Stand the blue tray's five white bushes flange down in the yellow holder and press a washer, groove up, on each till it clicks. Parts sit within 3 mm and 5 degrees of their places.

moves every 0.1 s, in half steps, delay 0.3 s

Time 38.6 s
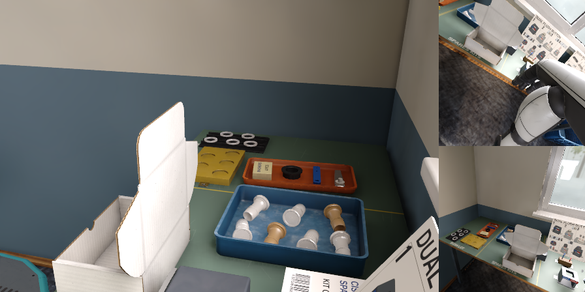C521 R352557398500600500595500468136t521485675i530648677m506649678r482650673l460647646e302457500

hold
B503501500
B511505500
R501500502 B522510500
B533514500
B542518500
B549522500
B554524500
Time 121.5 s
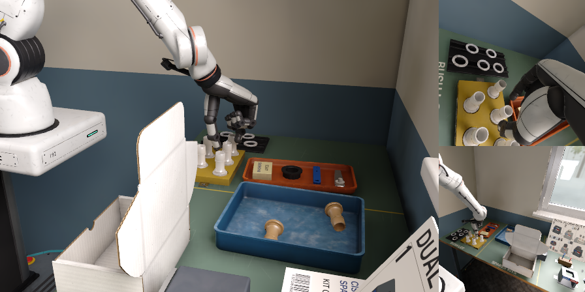C521 R507600518501600499576500566031t521530676i522603678m509561605r486557592l469555584e410464504

R536520607509504505500
R537524606514504505500
R539530602517506505500
R539536599521506507500
R535538584522506506500
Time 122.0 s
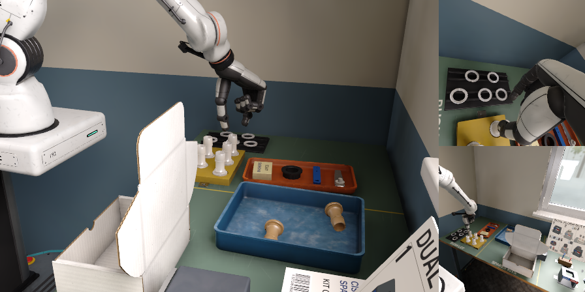C521 R514598544495600501577503564031t521530676i522603678m509561605r486557594l470555584e415466512

R532540564520506502500
R521530537514504499500
R508512514509502498500
hold
hold
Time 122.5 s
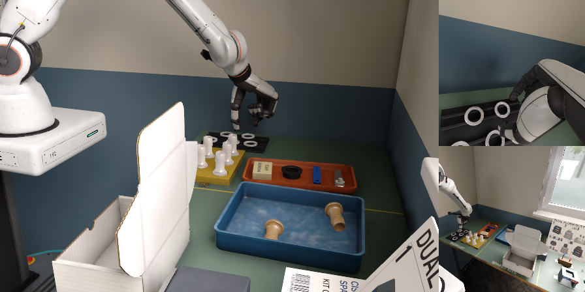C521 R523608568489598516580499560031t521530676i522603678m509561605r486557594l470555584e431477519

R499498498
R499506498
R496522498
R496528498
R496524498
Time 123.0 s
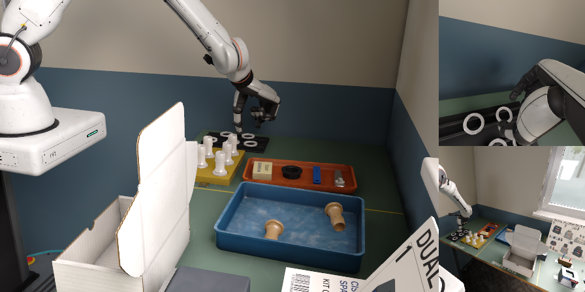C521 R524610571489597520580497560031t521530676i522603678m509561605r486557594l470555584e433479520

R497514500
hold
hold
hold
R499500498t500502500i499499500
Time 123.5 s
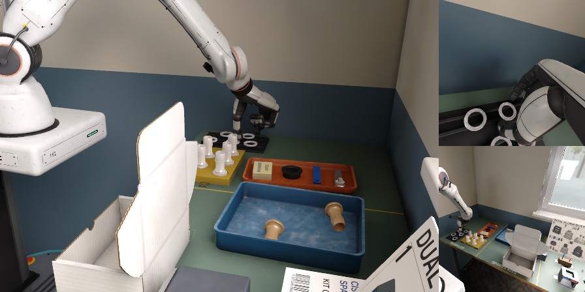C521 R524616570489597520580497560031t521530676i522603678m509561605r486557594l470555584e436481520

Rt500504500i499496500
hold
Rt500504500i500496500
Rt500504500i500496500
Rt500505500i500496500
Ri500495500
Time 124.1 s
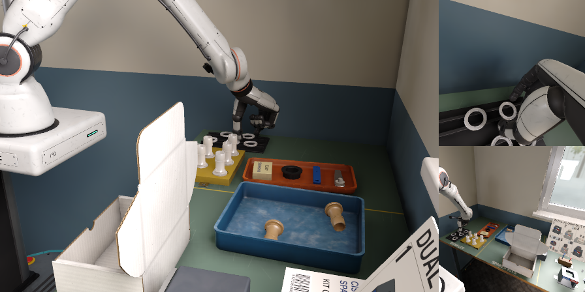C521 R524616570489597520580497559029t522531676i521600678m509561605r486557594l470555584e436481520

R498494497t500506500i500495500
R495460481500500497500t499505500i500495500
R489424457501498494500t499500500i500499500
R473414427t500504499i501495499m500500499r500500499l500500499
R457430404499500498500t501508498i501492498m500500496r500500496l500501497
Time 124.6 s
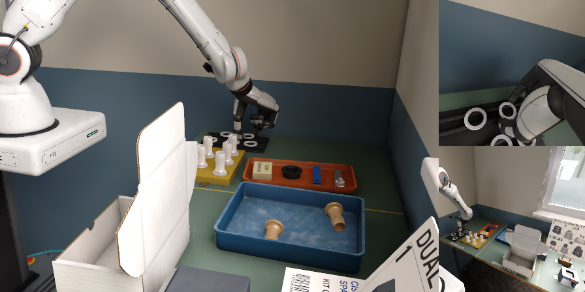C521 R524616570489597520580497559022t522535677i521595678m509561605r486557594l470555584e436481520

R451448389498502501500t501510498i501490498m500500495l501501496
R448464385501504504500m500500495r499500496l501501496
R461492398502504506500t501510498i501490497m500500495r499500496l501501496
R475514420499504506500m500500496r500500496
R487516454m500500496r500501496l500501497
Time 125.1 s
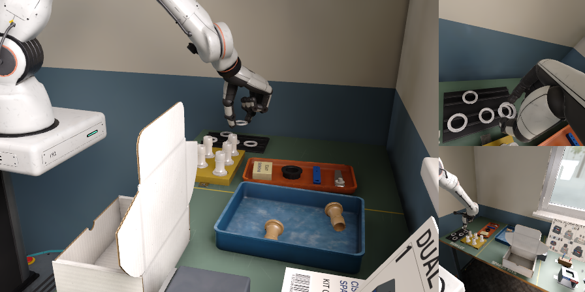C521 R515597547493598520581494559020t522537676i522593678m509562601r486557590l470556581e420469511

R493508485498500504500m500500496r500501496l500501497
Rm500500496r500501496l500501497
Rm500501496r500501496l500501497
hold
R498510497502500496500t500504499i500497500m500502498r499502498l500501498
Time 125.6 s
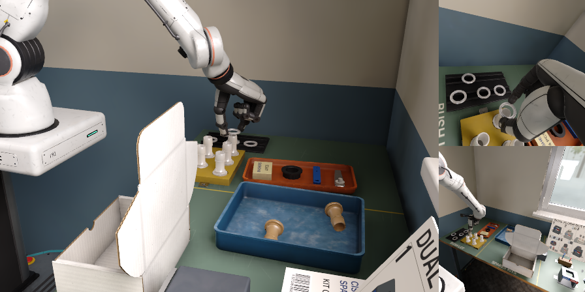C521 R511599533491597521582496556019t522537676i522593678m510562594r486558583l469558576e417468505

R496522495504500492500i500498500
R495534497t499497502i499504502m499499516r500498514l501496512
R496536498t499493502i499508502r500497514l501496512
R497542500t499500501i500501501m499500511r500499510
R499536498t500506499i501494499m500501498r500501498l501501498
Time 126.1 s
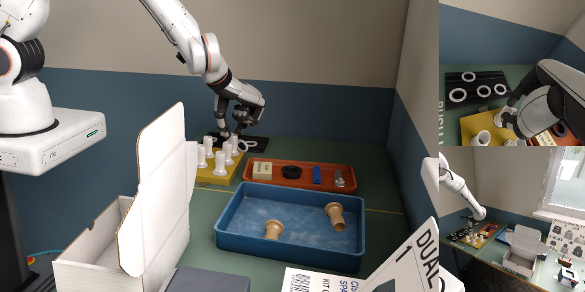C521 R511602533493597522582493557007t523546675i523584676m510563590r486560580l469559573e419468504

R499528498t500508498i500491498m500500495r500500496
R499520498t499499500i499502500m500500502r500500502l500500501
R499510498t500502500i500499500m500500503r500500503
Rt500507499i501495499m500500499r500501498l500500499
Rt500509498i501492498m500500495r500500496l501501496
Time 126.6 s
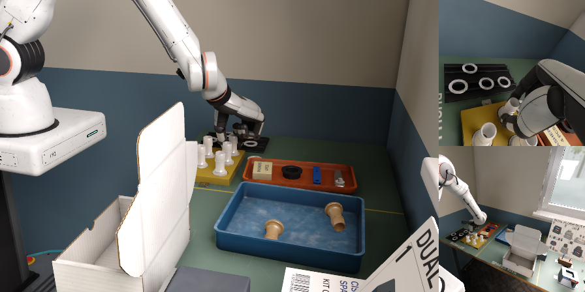C521 R511612533493597522582493557008t522545676i522587677m509562601r486557590l470556581e425472503

Rr500500496
Rt500507499i500494499r500500498
Rt500502500i500498500m500500501r500500501l500500501
Rt500499500i500501500m500500502r500500502l500499502
Rt500499500i500502500
Rt500498500i500502500l500500501
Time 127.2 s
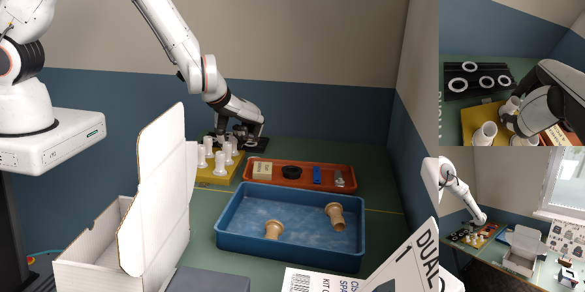C521 R511613533493597522582493557008t522545676i522587678m509562599r486558588l470556580e426473503

Rt500497500i500503500m500500501
Rt500493500i500506500m500500501r500500501
Rt500488500i500509500m500500502r500500502l500500502
Rt499488500i499508500m500500503r500500502
Rt499489500i499505500r500500502l501500502
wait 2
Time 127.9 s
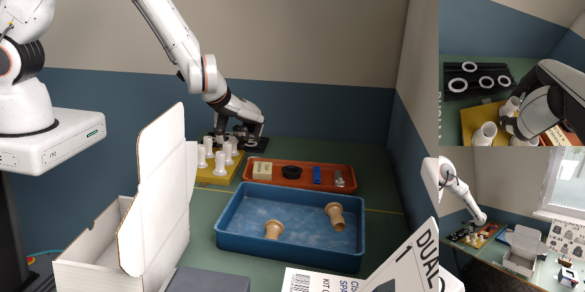C521 R511613533493597522582493557016t522540676i522593678m509562602r486558591l469556582e426473503

hold
R497494500t500497501
R496492501t500498501
R497492500t500502501
Rt500505500
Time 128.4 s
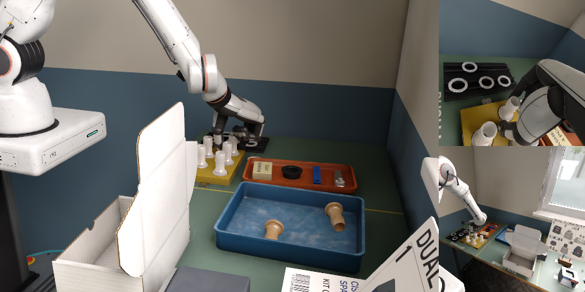C521 R511613533493597522582493557030t521530676i522599678m509562605r486558593l470556584e426473503

hold
R497498500
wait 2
Rt500505500i500495500
Rt500511500i500490500
Rt500503500i500498500
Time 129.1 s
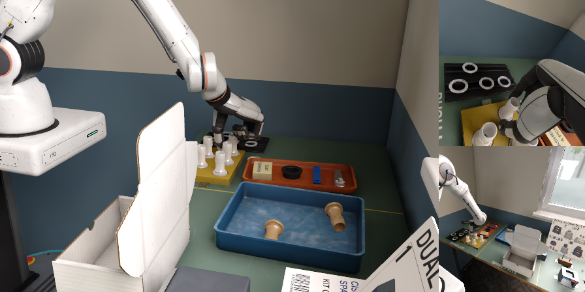C521 R510612533493597522582493557027t521532677i522599678m509562605r486558593l470556584e425472503

Rt500504499i500497499m500500497r500500497l500500497
Rt500503500i500496500m499500501r500499501l500500501
Ri499497500
Rt500503500i500497500l500500502
Rt500502499m500500499r500500499l500500499
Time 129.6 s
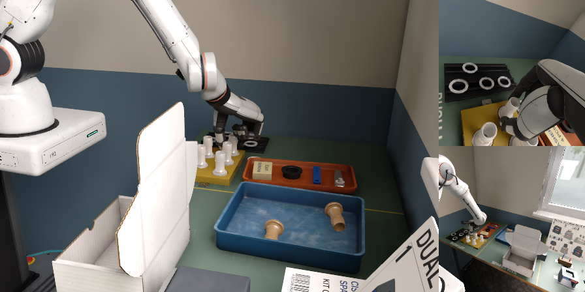C521 R510612533493597522582493557018t521539676i522594678m509562604r486558592l470556584e425472503

Rt500503499i500497499m500500496r500501497l500500497
Rt500499500i499500500m500500501r500501500l501500500
Rt500502500i500499500m500500499r500500499l501500499
Ri500499500m500500497r500500497l500500498
R497502500m500500495l500500496
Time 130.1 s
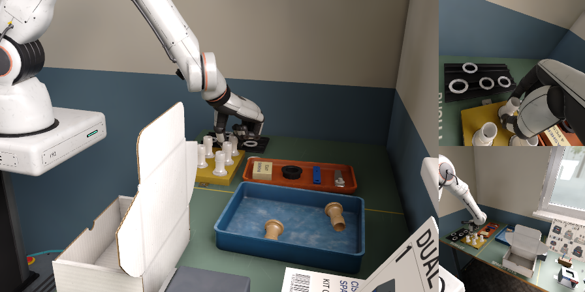C521 R510612533493597522582493557010t522544676i522589677m509562603r486557592l469556583e425472503

R497512500i500498500m500500496r499501496l500501497
R498520501t500502500m500500497l500501497
R500522500r500501498
R497528500m500500498
R496536501502500499500r500501499
